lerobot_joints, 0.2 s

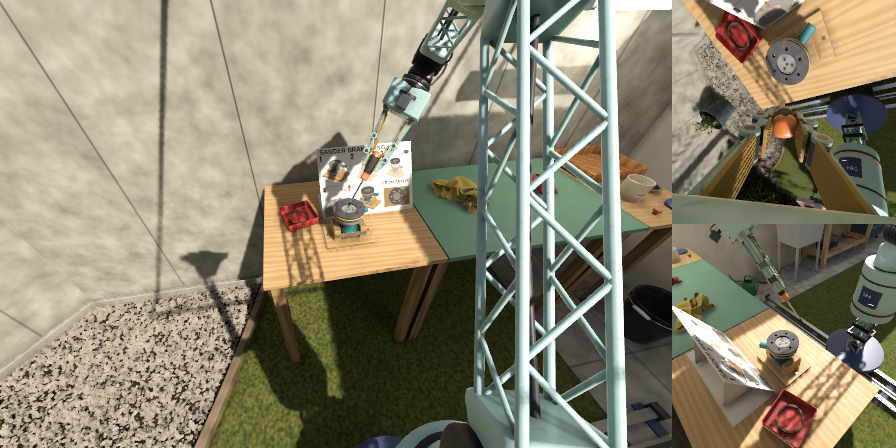R joints 16 41 79 25 85 10, 803 -69 349, -26 51 -82, -59 -75 -29, 31. Torso joints 162. Base. Camera 63 194 778, 73 -14 -67, -19 -98 0
{"j1.pos": 15.8, "j2.pos": 41.5, "j3.pos": 79.1, "j4.pos": 25.3, "j5.pos": 85.2, "j6.pos": 9.5, "grip.pos": 18, "t1.pos": 161.7, "forward.pos": 0.0, "left.pos": 0.0, "turn_left.pos": 0.0}

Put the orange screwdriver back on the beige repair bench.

{"j1.pos": 21.7, "j2.pos": 45.1, "j3.pos": 80.0, "j4.pos": 36.1, "j5.pos": 91.1, "j6.pos": 11.9, "grip.pos": 1, "t1.pos": 161.7, "forward.pos": 0.1, "left.pos": 0.1, "turn_left.pos": 0.0}
